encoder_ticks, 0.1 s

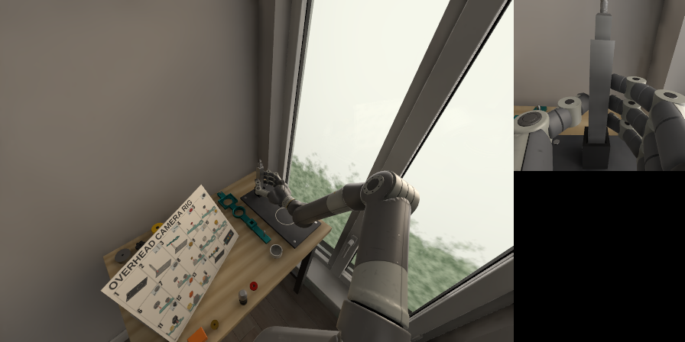R joints 26 70 32 99 102 68 -113, 784 188 123, 74 68 1, 68 -74 0, 18, tips 0 -23 174, 30 19 178, 0 19 178, -30 19 178. Torso joints 734. Base. Camera 22 161 832, 76 5 -65, 7 -100 0
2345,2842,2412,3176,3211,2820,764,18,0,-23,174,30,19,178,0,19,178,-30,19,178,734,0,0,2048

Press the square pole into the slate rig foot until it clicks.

2340,2858,2406,3164,3207,2817,764,3,0,15,154,30,-4,168,0,-4,168,-30,-3,169,733,0,0,2048
